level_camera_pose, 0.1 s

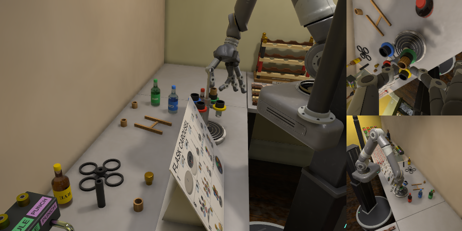R 208 433 1119, -28 89 -35, 89 38 27, 28, tips 0 -26 176, 30 123 159, 0 25 178, -30 123 158. Base. Camera 660, 2 47 88, 100 -3 0
R552608530472589465589538527028t500500500i500500500m500500500r500500500 B500500500

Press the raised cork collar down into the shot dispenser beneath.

R551608530484594470592525528028t500499500i500502498m500499500r500501499
